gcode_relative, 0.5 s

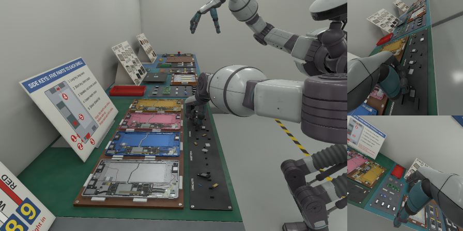R 649 -418 360, 0 0 -100, 100 0 0, 119, tips 21 -14 152, 30 130 154, 6 130 155. L 693 57 -3, 3 -3 -100, -57 82 -4, 0, tips 24 -48 133, 28 -66 135, 9 -54 80. Base. Camera 693 970 444, 9 -91 -41, -100 -10 -1

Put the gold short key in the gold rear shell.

T2 G91 G1 X5.0 Y-65.4 Z16.3 A0.0 B2.9 C-9.4 S0.0
T2 M100 (middle) 0.0 -1.0 -0.4
